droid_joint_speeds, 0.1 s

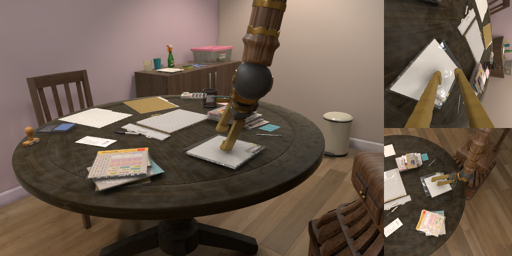R joints -17 29 140 -85 45 74, 619 -52 767, 27 -65 -71, 28 -65 70, 47. Camera 527 894 1131, 20 -92 -33, -98 -20 -3

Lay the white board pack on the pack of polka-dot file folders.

[-0.39, 0.08, -0.23, 0.92, 0.22, -0.18, 0.64]
